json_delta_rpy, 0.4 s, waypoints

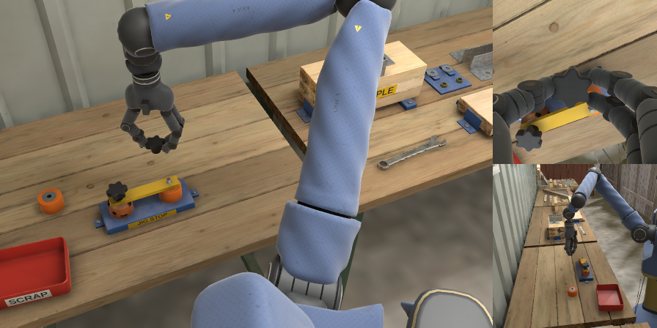R 469 -619 140, -1 1 -100, -99 -14 1, 35, tips 0 -33 176, 15 25 178, -15 25 178. Base. Camera 63 290 1035, 14 -69 -71, -98 -20 0

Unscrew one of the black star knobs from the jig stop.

{"arm": {"position": {"x": 21.2, "y": -28.1, "z": -73.9}, "rotation": {"roll": -0.3, "pitch": 0.0, "yaw": -11.9}, "grip": 0.13, "thumb": {"thumb_x": 0.0, "thumb_y": 13.0, "thumb_z": -3.8}, "index": {"index_x": 0.0, "index_y": -11.3, "index_z": -3.2}, "middle": {"middle_x": 0.0, "middle_y": -12.5, "middle_z": -3.9}}, "base": {"forward": 0.0, "left": 0.1, "turn_left": 0.0}}
